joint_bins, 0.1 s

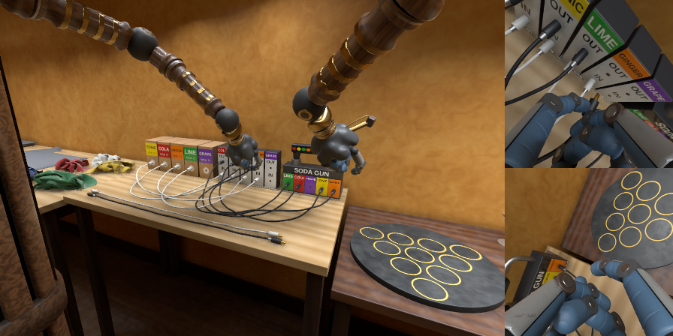R joints 85 90 -132 123 9 -58 -72, 585 -572 204, 61 -35 -71, -61 35 -71, 0, tips 0 25 142, 17 0 179, 0 -24 98, -18 0 179. L joints -6 81 -126 83 38 -65 -62, 723 -172 124, 65 0 -76, 76 -2 65, 0, tips 0 -21 146, 10 -1 175, 0 24 106, -18 -1 179. Torso joints 525. Base. Camera -224 -607 429, 87 39 -29, 41 -91 1

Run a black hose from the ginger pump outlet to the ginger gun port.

128 128 128 128 128 128 128 0 128 128 128 128 128 128 128 128 128 128 128 128 127 126 128 121 129 132 124 0 128 128 128 128 128 128 128 128 128 128 128 128 128 128 128 128
